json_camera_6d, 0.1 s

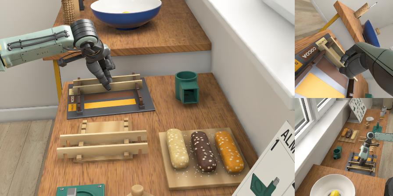R -135 -48 1478, 35 79 49, -15 -47 87, 7, tips 19 42 148, 31 69 150, 8 69 150, -14 51 68. Camera 1433, -4 -90 -44
{"arm": {"position": [-0.135, -0.048, 1.478], "rotation": [-0.923, 0.382, 0.046, -0.152, -0.473, 0.868], "gripper": 0.007, "thumb": [0.019, 0.042, 0.148], "index": [0.031, 0.069, 0.150], "middle": [0.008, 0.069, 0.150], "ring": [-0.014, 0.051, 0.068]}}

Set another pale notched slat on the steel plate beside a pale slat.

{"arm": {"position": [-0.136, -0.061, 1.471], "rotation": [-0.923, 0.383, 0.047, -0.152, -0.473, 0.868], "gripper": 0.012, "thumb": [0.019, 0.041, 0.148], "index": [0.031, 0.070, 0.150], "middle": [0.008, 0.071, 0.150], "ring": [-0.014, 0.050, 0.068]}}
